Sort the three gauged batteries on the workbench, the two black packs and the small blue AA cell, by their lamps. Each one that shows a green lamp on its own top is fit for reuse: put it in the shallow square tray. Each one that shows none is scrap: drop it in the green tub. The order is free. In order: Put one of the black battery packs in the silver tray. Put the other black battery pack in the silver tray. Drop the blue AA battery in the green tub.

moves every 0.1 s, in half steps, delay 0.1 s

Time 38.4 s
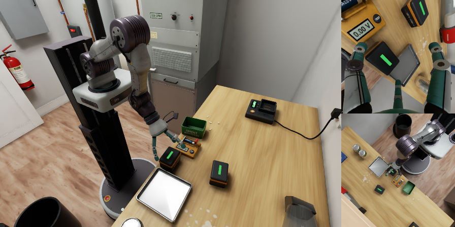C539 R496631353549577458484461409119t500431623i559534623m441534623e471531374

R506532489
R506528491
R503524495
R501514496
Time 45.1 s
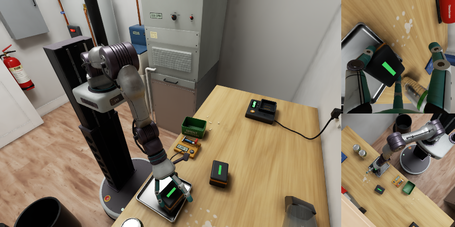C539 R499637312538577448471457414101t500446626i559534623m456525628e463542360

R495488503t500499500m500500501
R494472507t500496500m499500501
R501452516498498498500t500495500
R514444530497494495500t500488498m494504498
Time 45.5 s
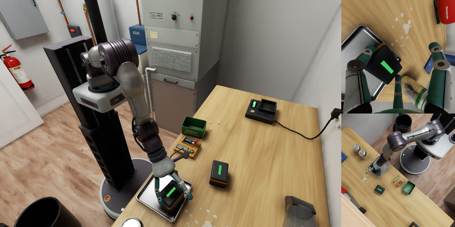C539 R499631314540576448472457414106t500441626i559534623m454526629e463537362

R544452542496490491500m490506496
R571468550495488487500m489506496
R590482556495486485500t500497499m492505497
R596490557495484483500m495503498
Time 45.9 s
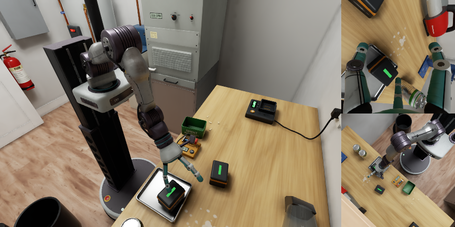C539 R512625323549571449475456414119t500432624i559534623m444532625e467533369

R599494555495484483500
R595496555495486483500m498501499
R583498550497486483500
R571504543499488487500
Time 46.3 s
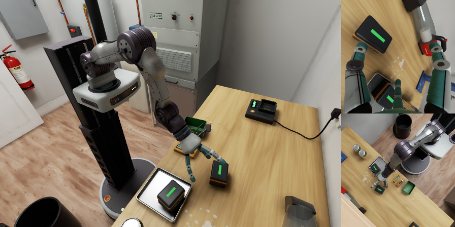C539 R531624332561563453479456413119t500432623i559534623m441534624e476537375

R553506531500492492500
R536508522499494494500
R518506514
R505502507
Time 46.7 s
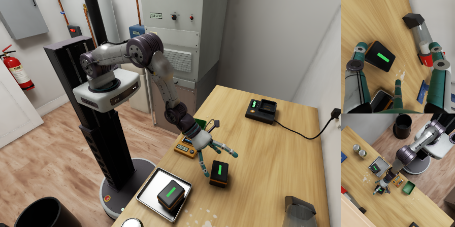C539 R540626337566560456481456412119t500432623i559534623m441534624e479541378

R498498502500500500500
hold
R498498500
R499502496
R498512491500502500500
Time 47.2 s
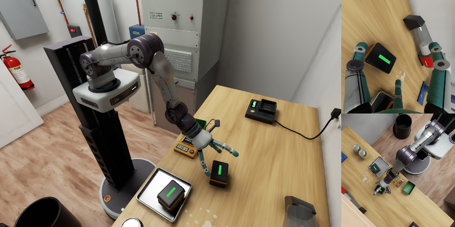C539 R540626337566560456481456412119t500432623i559534623m441534624e479541378

R499522487502504498500
R503530486
R507532487
R508532489
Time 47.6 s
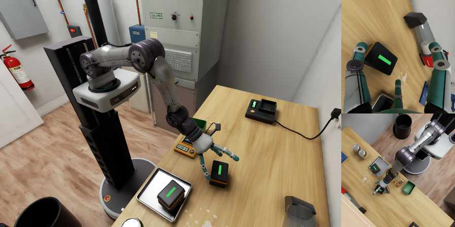C539 R541631335566561455479458412119t500432623i559534623m441534624e480547376

R508528491
R506524493
R503518495
hold
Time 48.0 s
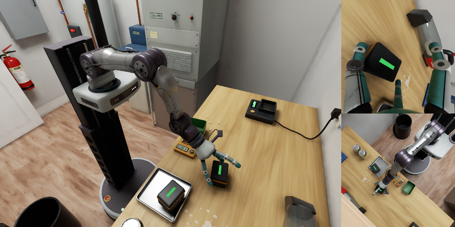C539 R543637333566560455479457412119t500432623i559534623m441534624e481553376

hold
R498498500
hold
Rt500504500m502499499
Rt500502500m509495503
Rt500503500m520488505
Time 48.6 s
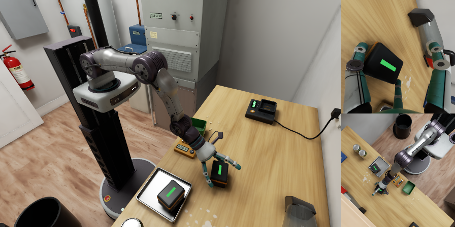C539 R543638333566560455479457412119t500434624i559534623m444533624e481554376

Rt500504500m520488504
Rm520488502
Rt500505500m520488500
Rt500505500m520489499
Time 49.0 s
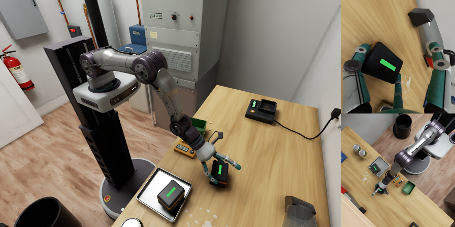C539 R543638333566560455479457412104t500436623i559534623m462522628e481554376

Rt500506500m520489498
Rt500509501m520489497
Rt500514502m520489496
Rt500521503m519489496
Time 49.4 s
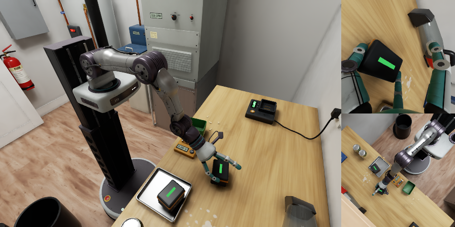C539 R543638333566560455479458412101t500434621i559534623m467519628e482554376

Rt500527504m519489496
hold
hold
hold
hold
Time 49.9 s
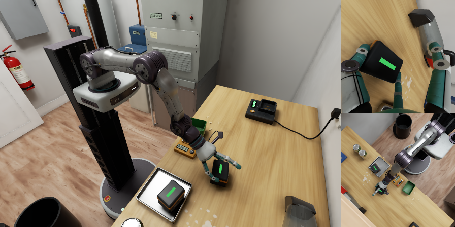C539 R543638334566560455479458412101t500437623i559534623m464521628e482554376

R493496492t500514500
hold
R495496493
R496496497500500500500m520489497
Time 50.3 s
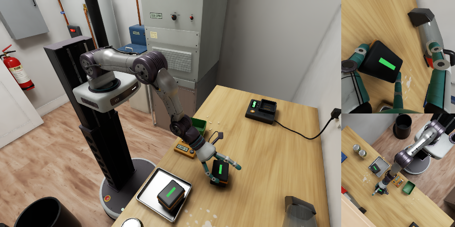C539 R543638333566560455479457412101t500435621i559534623m466520628e481554375

hold
R496496499m518490497
R496494499
R496482499
R496466499
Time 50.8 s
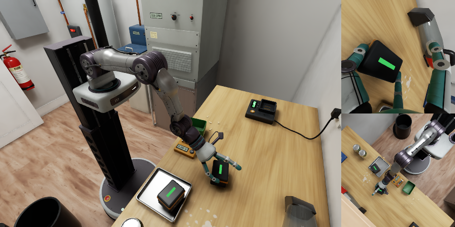C539 R543637333566561455479457412101t500435621i559534623m466520628e481553375

R496448499
R496432499
R496426499
R496428501
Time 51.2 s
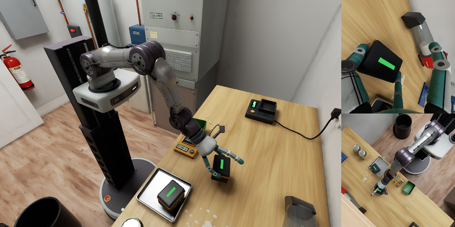C539 R543625332566560455479457412101t500435621i559534623m466520628e479543377

R498430502
R498428500
R494428499
R484428497500502500500
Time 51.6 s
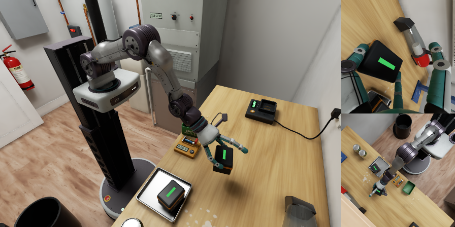C539 R543612332565560455479457412101t500435621i559534623m466520628e476532379

R464430495500504500500
R440438492500508500500
R415458486500512500500
R397478483500516500500
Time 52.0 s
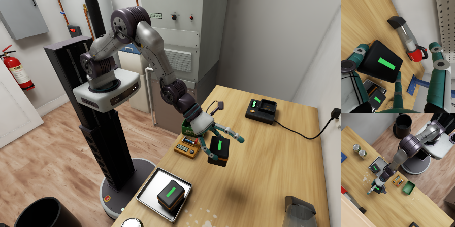C539 R532600331563560451475457413101t500435621i559534623m466520628e468521381

R386490478500518500500
R382494479500520500500
R382498479500520500500
R384504480500520500500
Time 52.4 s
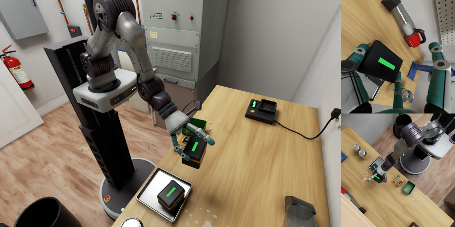C539 R510599328557560443464456418101t500435621i559534623m466520628e459514379

R390516479500520500500
R400530481500520500500
R415550484500518500500
R433564488500514500500
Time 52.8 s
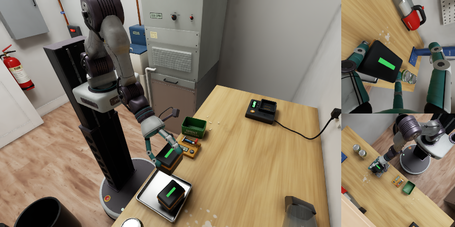C539 R491605325549559436453456423101t500435621i559534623m466520628e455516373

R451574492500510500500
R466574495500508500500
R476572497
R482566498502504500500
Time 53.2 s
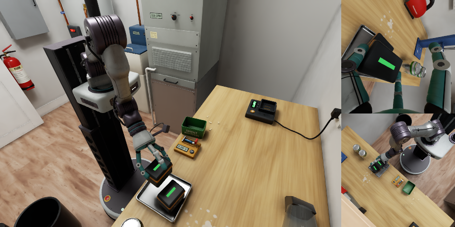C539 R484620323545559433449456426101t500435621i559534623m466520628e457529363

R485552501
R489536502
R493516503500500500500
hold
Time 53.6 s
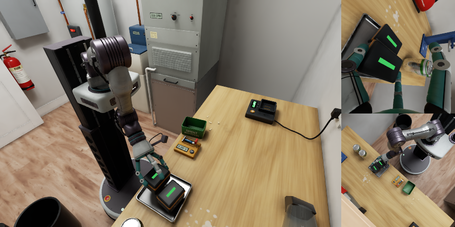C539 R482629323544559433448456427101t500435621i559534623m466520628e459538359

hold
hold
hold
R499498504
R498498508
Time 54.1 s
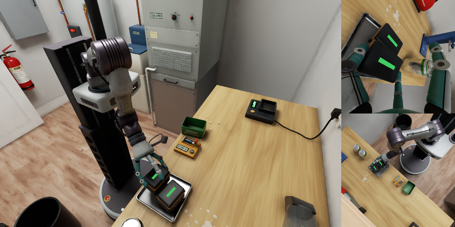C539 R482629323544559433448456427101t500435621i559534623m466520628e459538359

hold
hold
hold
R500502500502502498500
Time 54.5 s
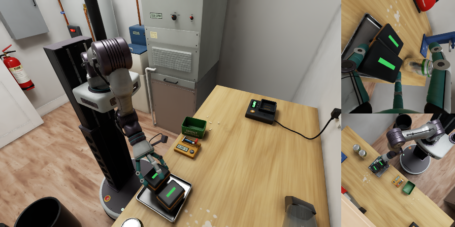C539 R482629324544559433448456427101t500435621i559534623m466520628e459538359

R502508498503502496500
R505514497503502496500
R505518497
R500520500
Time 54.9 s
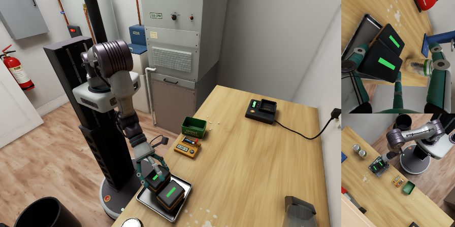C539 R483631323544559433447458427101t500435621i559534623m466520628e460541358

R498518502
R497516504
R500514502
R500508502
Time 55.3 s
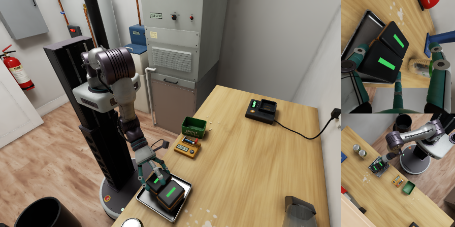C539 R483636323545559433447458427101t500435621i559534623m466520628e461545357

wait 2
R498500502t500515502m516491498
Rt500510503m505497500
R498500502t500503503m490506500
Rt500498503m478513497
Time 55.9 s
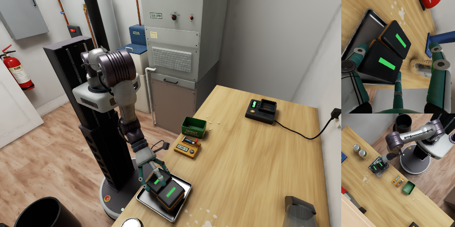C539 R483637323545560433447458427102t500435621i559534623m465520628e461546357

Rm477514495
Rt500497500
hold
hold
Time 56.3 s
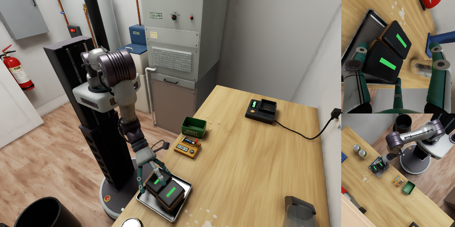C539 R483637323545560433447458427119t500432623i559534623m443533624e461546357

Rt500499500
R497492504t500511501i490494500m510494500
R494480507t500513500
R493466513499496504500t500510500i491495500m509495500
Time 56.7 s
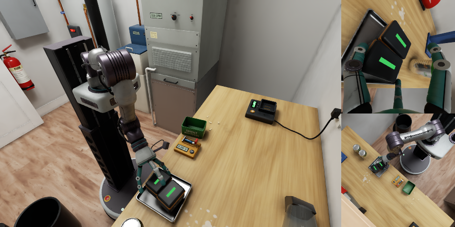C539 R483635324545560433447458427107t500438623i552530624m449530624e461544358

R492454521498492510500t500495499i491495499m509495499
R497454526497486516500t500492500i491495499m509495499
R502466527496480520500i491495500m509495500
R507482526497478522500i490494496m510494496
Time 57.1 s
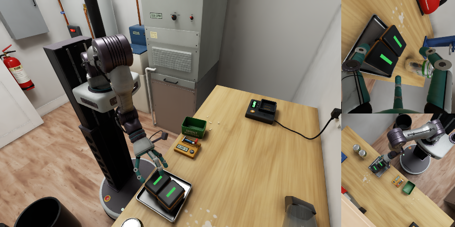C539 R483627329545563436458452423095t500434623i542524623m459524623e460534362

R512492523497476524500i489494493m511494493
R514496521497474526500i489494490m512493489
R514500521495472525500i489494491m511494491
R514500521495470525500i490494494m510494494
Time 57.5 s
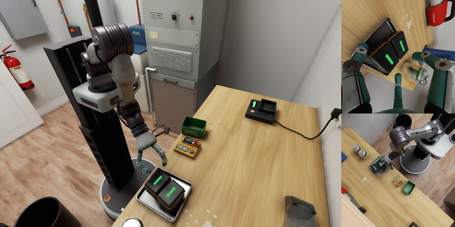C539 R485626333544569443481444419074t500433623i528516614m473516613e461530365

R514502521495470525500t500513501i497498500m502499500
R514502521497470524500t500527501i489494494m510494494
R514502521497470524500t500517500i497498500m502499500
R514500521495470522500t500514497i498499499
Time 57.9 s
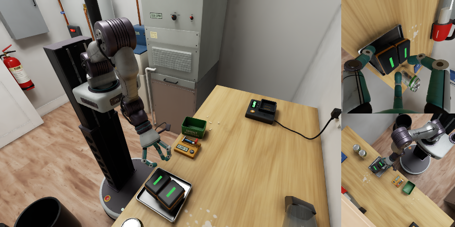C539 R488627337543575450509441420047t500454624i519511610m481511609e462527368

R514500521495470522500t500506497m498501502
R514500521495470522500t500504499
R514500521497468522500t500498501
R514502521497468522500t500503497
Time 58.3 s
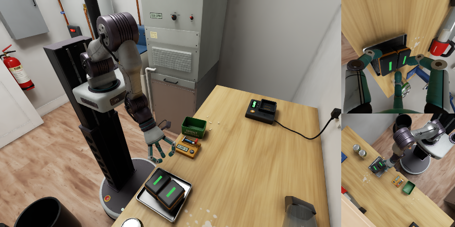C539 R491627342541580456535442426046t500458622i520512611m479512611e464525371

R514502521495468522500t500509493
R514502519496468520500t500515489
R514500521496468520500
R514500521498468520500
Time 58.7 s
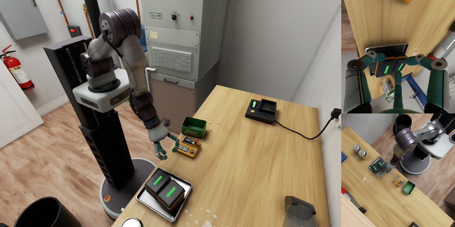C539 R494628346538585463558447439037t500471613i521512611m479512611e465523374

R514502521498468520500
R514502519496466518500t500504499i499500500m501499500
R514502519496466518500i500500501m499500500
R514500521496466518500
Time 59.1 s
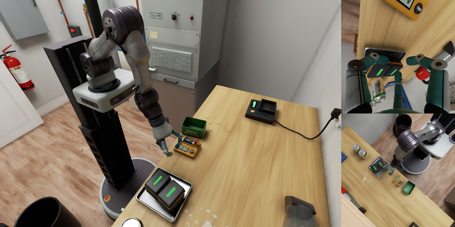C539 R497629350535589470577455456034t500475611i520512611m480512611e467523377

R514500521498466518500t500501500i501500500
R512500521499466516500
R512502521499466516500
R512502519499466516500
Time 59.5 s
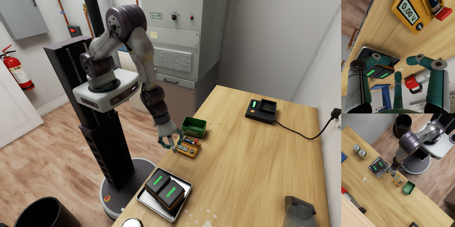C539 R500629354530592476591465477035t500476611i521512611m479512611e468522379

R514502519499464516500m501500500
R514500519499464514500
R514502521499466514500
R514502521499466514500
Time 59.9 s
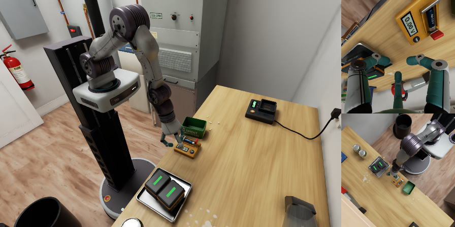C539 R503630359525595482597475500035t500476611i521512611m479512611e471523382

R512502521499464514500
R512500521499464512500
R512502521499464512500
R512502519499464512500
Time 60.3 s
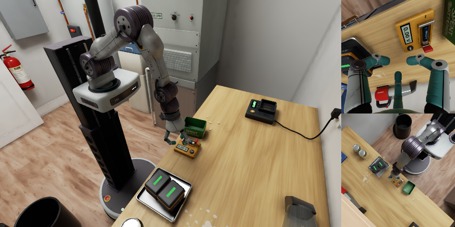C539 R506630363520597487595484525034t500476611i521512611m479512611e473524384

R512502519501464513500
R514500519501464513500
R514500521501464513500
R512502521501464513500
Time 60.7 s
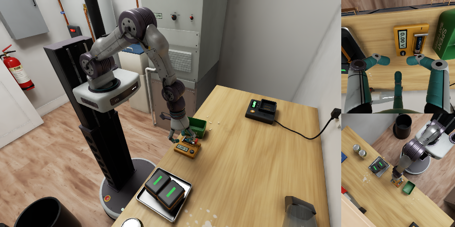C539 R509630367513599492587492548034t500476611i521512611m479512611e475525386

R512502521502464511500
R512502519502466511500
R512502519502466511500
R512504521502468509500
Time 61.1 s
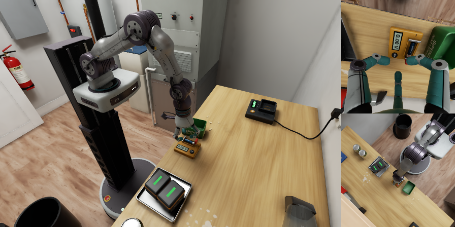C539 R512631371507600497573497568034t500476611i521512611m479512611e478528388

R514504523502468509500
R514506521502470509500
R514508521503472507500
R514508521501478504500
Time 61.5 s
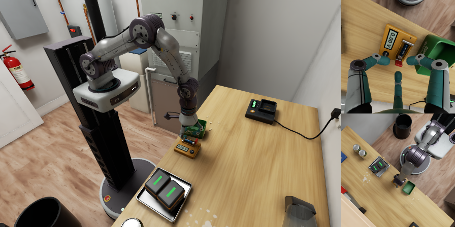C539 R515633376501600499557500582034t500476611i521512611m479512611e481531391

R514508523502484502500
R507506516502490502500
R503502507
hold
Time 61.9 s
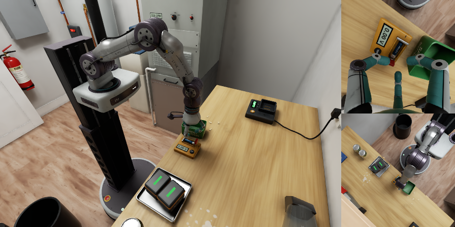C539 R517634379499600500550500587034t500476611i521512611m479512611e483533393

hold
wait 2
R498512500
R500526500
R500542502
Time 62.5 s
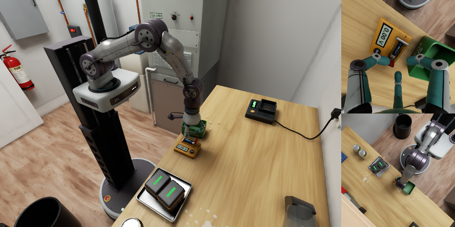C539 R517637379499600500550500587034t500476611i521512611m479512611e484535392

R500548502500502498500
R498544500
R498534498
R496518499
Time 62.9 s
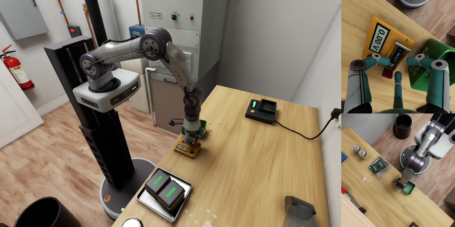C539 R518645379500600500551500586034t500476611i521512611m479512611e487542392

R496506499
hold
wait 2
R498500500
R498504500
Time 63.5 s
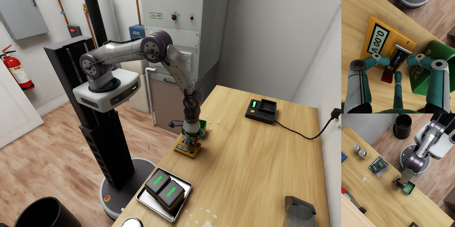C539 R518646379500600500551500586034t500476611i521512611m479512611e487543391

R498506500
R496508499
R496508499
R496508499
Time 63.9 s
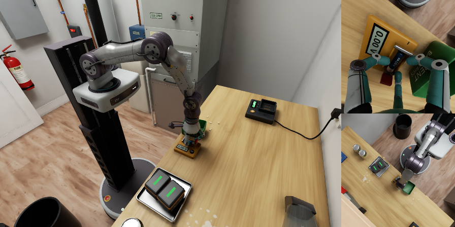C539 R518648379500600500551500586034t500476611i521512611m479512611e487544391

R498508500
R498498500
Ri500500501
hold
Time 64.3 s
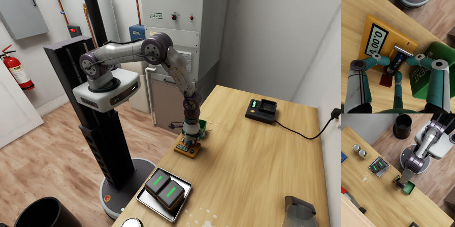C539 R518648379500600500551500586034t500476611i521512611m479512611e487544391

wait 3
R496498499t500505500i496498500m504498500
R496498501
Ri496497500m504498500
R498498500500498500500t500503500i496497500m504498500
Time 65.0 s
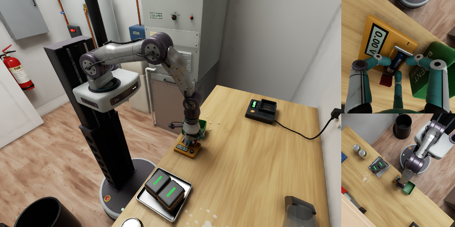C539 R518648380500600500551500586026t500481611i518510611m483510611e487544391

Ri496498500m504498500
R498498500t500503500i496497500m504498500
Rt500503500i496497500m504498500
Rt500504500i496497500m504498500
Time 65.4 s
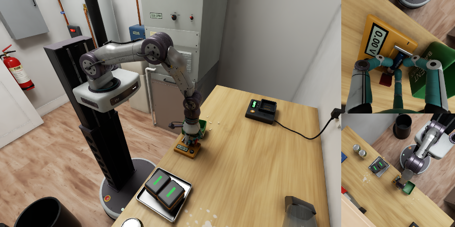C539 R518648380500600500550500587019t500483611i514508611m486508611e487544392

Rt500504500i496497500m504497500
Rt500499500i500500499m505497500
Rm505497499
Rm504498499
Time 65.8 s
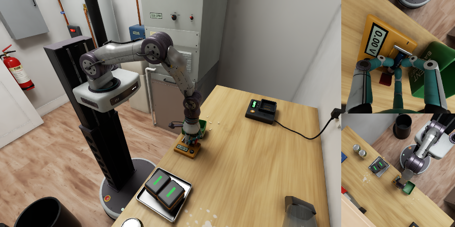C539 R518648380500600500550500587015t500483612i512507612m489506612e487544392

Rt500504498i496498498m503498497
Rt500507497i493496497m504498496
R496502499
Rt500506497i496498498m503498497
